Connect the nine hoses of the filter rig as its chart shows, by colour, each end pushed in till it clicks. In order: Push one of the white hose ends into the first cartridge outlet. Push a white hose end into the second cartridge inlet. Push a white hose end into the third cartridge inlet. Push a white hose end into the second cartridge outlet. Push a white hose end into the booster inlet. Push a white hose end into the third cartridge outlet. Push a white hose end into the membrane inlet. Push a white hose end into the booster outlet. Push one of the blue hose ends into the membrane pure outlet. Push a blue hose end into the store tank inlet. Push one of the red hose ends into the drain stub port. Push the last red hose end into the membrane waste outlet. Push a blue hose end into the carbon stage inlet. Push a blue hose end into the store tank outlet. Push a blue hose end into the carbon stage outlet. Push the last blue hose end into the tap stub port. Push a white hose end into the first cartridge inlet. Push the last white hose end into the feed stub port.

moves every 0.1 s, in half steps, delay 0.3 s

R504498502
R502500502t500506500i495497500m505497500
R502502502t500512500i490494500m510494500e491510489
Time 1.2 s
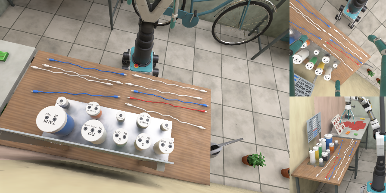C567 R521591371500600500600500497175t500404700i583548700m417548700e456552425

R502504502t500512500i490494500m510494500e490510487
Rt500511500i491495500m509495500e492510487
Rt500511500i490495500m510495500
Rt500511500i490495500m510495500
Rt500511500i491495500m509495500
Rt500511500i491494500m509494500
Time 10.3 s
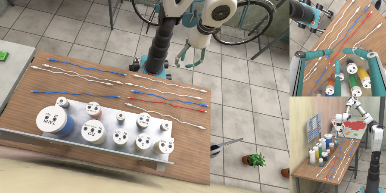C567 R560643350500600500498500400030t500479699i518511700m482511700e482537384

hold
hold
hold
R514514486502506500500
R526532467504514499500
R539550448510526499500
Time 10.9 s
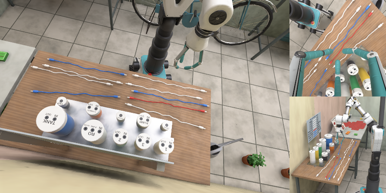C567 R560646350500600500498500400030t500479699i518511700m482511700e482538383

R544560437516536498500e555546442
R544562437519542496500e556552440
R542560439519544494500e547558443
R540556440519546492500e531566445
R535554444519546492500e513582443
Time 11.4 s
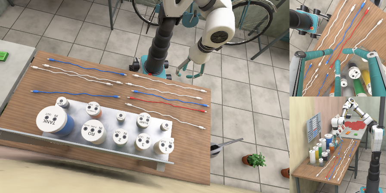C567 R566654342501600507483507402030t500479699i518511700m482511700e489543376

R533552446519546490500e504584448
R528550449517546490500
R528548451516546488500e500572464
R528546451516546488500e488582466
R528546453516546486500
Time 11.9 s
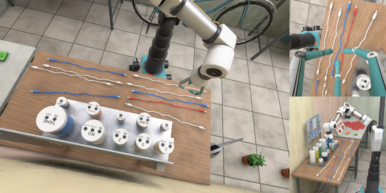C567 R573664332509598519456521412030t500479699i518511700m482511700e496557364

R524548453516546486500
R524546455514548484500
R525546457512548483500
R525546457510546481500
R525546457510546481500e475572487
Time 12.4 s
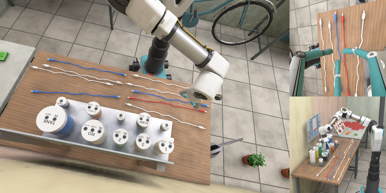C567 R580675321526593525432537437030t500479699i518511700m482511700e496572357

R525548457508546481500
R523548459508548481500
R527550461507546479500
R529552461505546478500
R529554461503546478500
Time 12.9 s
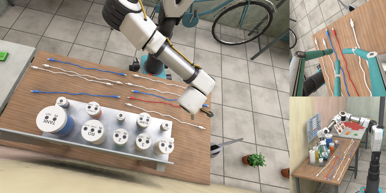C567 R586685311546587521421550465030t500479699i518511700m482511700e492584354

R531556460503548478500
R533558462501548478500
R539562462499548478500
R543568463496546479500
R547574465496546479500
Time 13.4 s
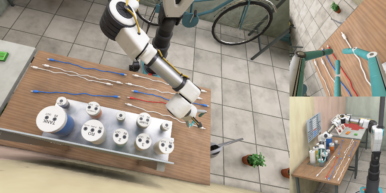C567 R593695301562578506422563493030t500479699i518511700m482511700e490594354

R550576474496540481500
R552572484496532485500
R549562496497520492500
R542548505
R527530507
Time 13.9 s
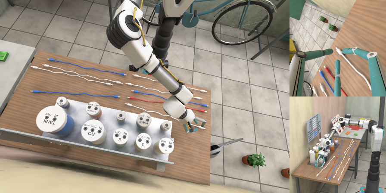C567 R603709292572568485434573515030t500479699i518511700m482511700e495603352

hold
hold
R501498504
hold
hold
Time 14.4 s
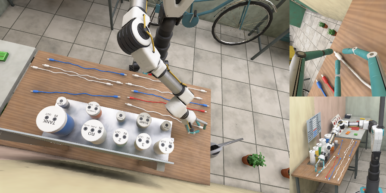C567 R609717292572566479437575519030t500479699i518511700m482511700e503608351

R515500508
R529504512498502498500
R538510515
R539516513498502498500
R529522510
R517526506
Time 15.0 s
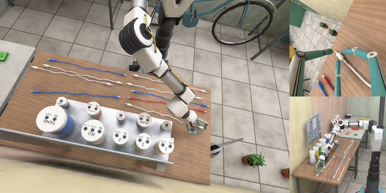C567 R611718293573566479437576519030t500479699i518511700m482511700e505608351

R507524505
R503520504
hold
hold
hold
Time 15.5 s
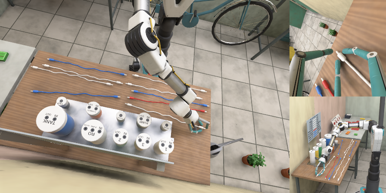C567 R616723294573565478438576519030t500479699i518511700m482511700e510612351

R502506502t500502500i497500500m503500500
R501510504t500507500i495499500m505499500
R501510504t500510500i495499500m505499500
Rt500505500i495499500m505500500
Rt500503500i496500500m504500500
Rt500503499i494499499m506499499
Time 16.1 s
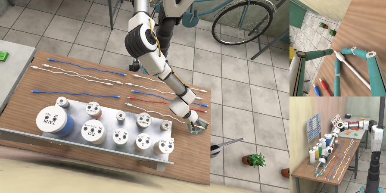C567 R616724294573565478438576518023t500481699i516507699m484507699e510614351

Rt500509497i488496496m512496496
Rt500514495i482492493m519492493
Ri482492493
hold
R500498504i482493493m518493493
R500494504
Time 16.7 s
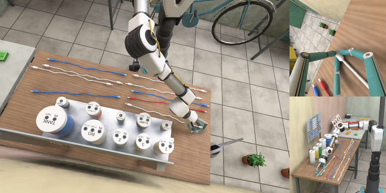C567 R616725294573565478438576518010t500490698i511503698m489503698e510615351

R500484504
R501476504
R502464502
R502460502
R501470504
R501482504
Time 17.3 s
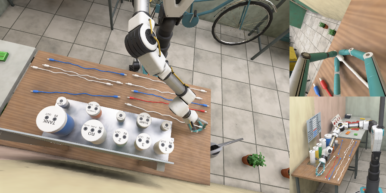C567 R615724294573565478438576519008t500492698i511504698m489504698e510613351

Rt500509497i481492492m519492492
hold
hold
R502496502
hold
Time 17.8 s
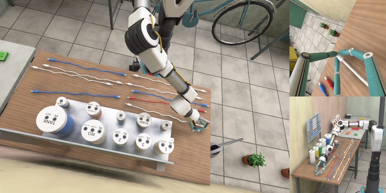C567 R615719294573565478438576519008t500492698i511504698m489504698e510608350

R502504502
R502516502
R500526502
R500532502t500508497i480493492m520493492
R498526502t500504498i490497496m510496496
Rt500501500i500500501m500500501
R502504502t500499500i501500500m499500500
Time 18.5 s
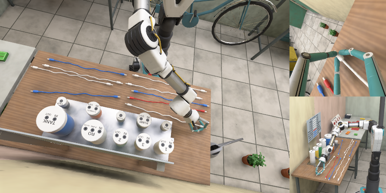C567 R615722294573565478438576519008t500492698i511504698m489504698e510610350

Rt500498500i501500500m499501500
Rt500497500i501501499m499501499
Rt500497500i502501499m498501499
Rt500492501i506504500m494504500
Rt500492501i505505501m495504501
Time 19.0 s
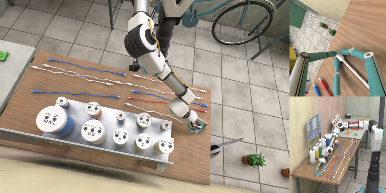C567 R615724294573565478438576519012t500490698i513505699m487505699e510614351

Rt500493501m497504501
Ri502504501m498504501
R501494504t500498501i502504501m498504501
R502486502i503504501
R498476502i503504501m497504501
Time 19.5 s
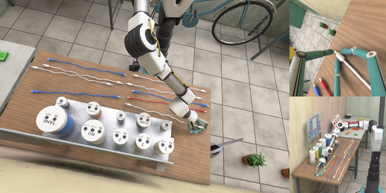C567 R615724294573565478438576519025t500480699i517508699m483508699e510613351

R492466499i502503501
R482464498i499500500m499500500
R474472495i499499500m501499500
R469480492
R470486494
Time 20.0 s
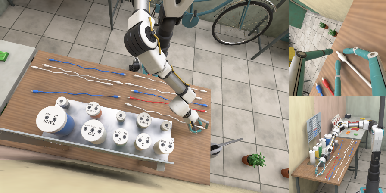C567 R615721294573565478438576519032t500479700i520512700m480512700e509611351

R478490497
hold
hold
hold
hold
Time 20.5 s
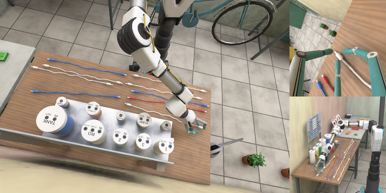C567 R609717292573565478438576519031t500479700i519511700m481511700e503608351

R515500506
R527504509
R538512515
R538518515
R529524512
R517526508
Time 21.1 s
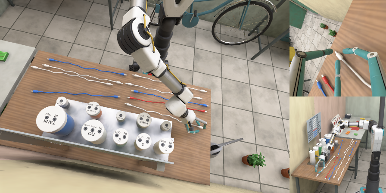C567 R610718293573565478438576519031t500479700i519511700m481511700e504608351

R507526505
R503520504
hold
R502506502
Ri500502500
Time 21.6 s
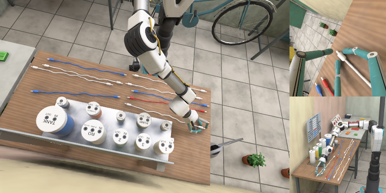C567 R615723294573565478438576519031t500479700i519511700m481511700e510612351

hold
hold
R501506504t500504500i498501501m503502501
R500508504t500503499i498501500m503501500
R500508504t500508498i491497498m509497498
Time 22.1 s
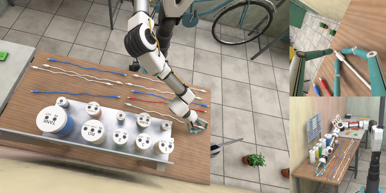C567 R615724294573565478438576518028t500479700i518508699m482508699e510613351

R500506504t500513496i484494495m516494495
Rt500515495i481492493m519492493
hold
Rt500510497i484494494m516494494
Rm516494494
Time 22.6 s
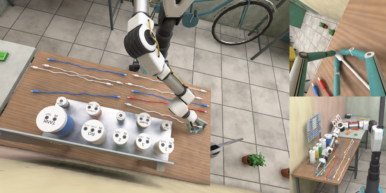C567 R615725294573565478438576519011t500488698i511504697m489504697e509614351

R500496504
R500492504
R501484504i483494494m517494494
R502474502
R504462502t500507498
R502460502
R502470502t500506498m518493493
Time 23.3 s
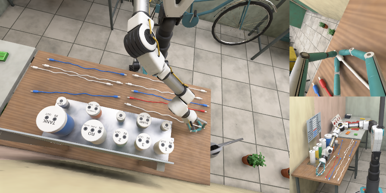C567 R614724295573565478438576519008t500491697i511504697m489504697e509613351

hold
R502492502i482493494
Rm518494493
Ri482494493
hold
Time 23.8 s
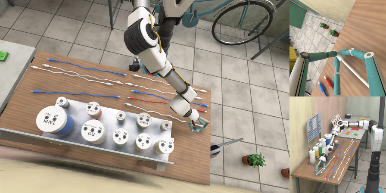C567 R615719295573565478438576519008t500491697i511504697m489504698e509608350

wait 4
Ri481494493m519495493
R501492504
R502470502501498504500
R498444502503492510500
R486420498505484521500t500505498i481495492
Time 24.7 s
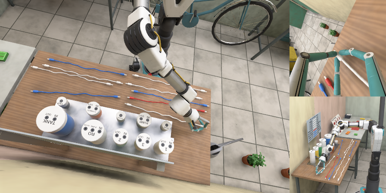C567 R615719295573565478438576519008t500491697i511504698m489504698e509607350

R472410497506478531500
R461410493508472537500
R455416492507470541500t500505499m520495493
R453426492507470541500
R453432492505470541500e514472504
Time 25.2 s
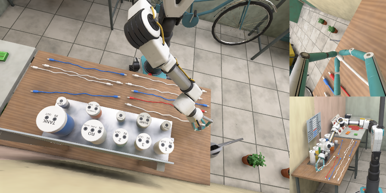C567 R612709295568572484430570516008t500492697i510505698m489504698e509597351

R455440492503470541500i480494492m520495492e518486502
R453444492501470542500e528488501
R451450492499470542500i480495492
R453450492497470542500
R453454492497470542500t500504499m521495492
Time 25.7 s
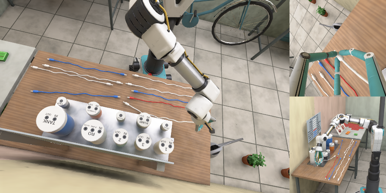C567 R601695293547588500412547501008t500492697i510505698m489505698e510587352

R452456494495470542500
R453460492493472541500
R451460490491472541500m521496492
R451464488489470541500e539488507
R449466486489470541500e532494506
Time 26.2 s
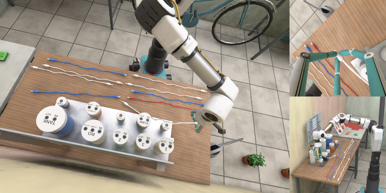C567 R589687292519598505404520481008t500492697i510505698m489505698e518583353

R450468484487470541500e522500503
R448470480485472540500e514506500
R448470478483472540500e508506499
R447472473481472538500t500503499e500508496
R446474467481470538500m520497492e500506498
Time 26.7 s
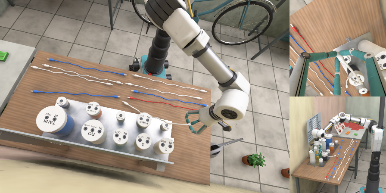C567 R577680288491600499408491461008t500492697i510505698m489505698e524579355

R444476463479470538500i481495492m521497492e490510497
R439478456477470536500i480494492e485510494
R437482452476472533500e469518492
R434486450478476530500e467524490
R437494452481480524500e459534489
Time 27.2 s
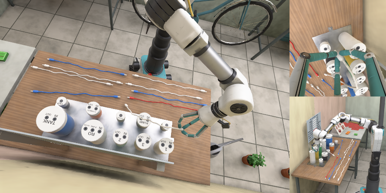C567 R564674281467593483424463447008t500492697i510505698m489505698e524579354

R447508457488486517500e465544488
R456520466493492509500t500502499e471546488
R467526476
R480528485
R489518493t500502500m522497492
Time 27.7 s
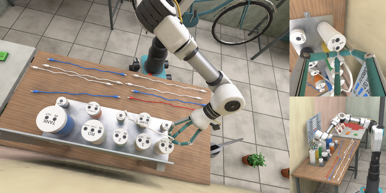C567 R551671270455582465441443442008t500492697i510505698m489505698e517583353

hold
hold
Rm521498492
hold
hold
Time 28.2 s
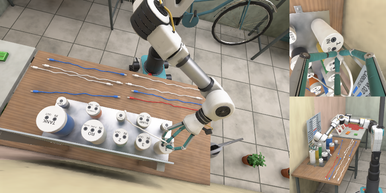C567 R545676265453580462444440442009t500491698i510505698m489505698e514588352

Rm522497491
Rm522498492
Ri480495492
hold
R500500504500500502500
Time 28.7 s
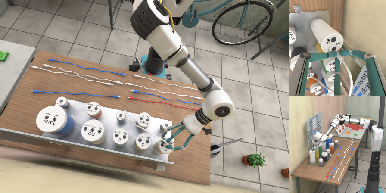C567 R545676265453580462444440442009t500491698i510505698m489505698e514588352

R500504504500500504500
R500508504
R502508502
R502508502
R502506502
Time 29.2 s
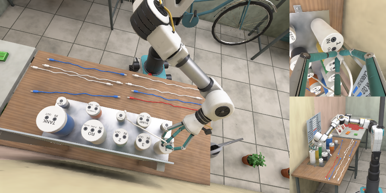C567 R545677266453580462445440442009t500492698i510505698m489505698e514589352

R501506504
R501504504
hold
R502500502m521497492
hold
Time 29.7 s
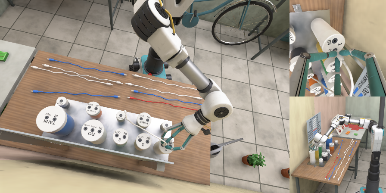C567 R545679265452579462445439442009t500492698i510505698m489505698e515590351

R502498502
hold
hold
hold
R502502502t500503499i476493490m525495490
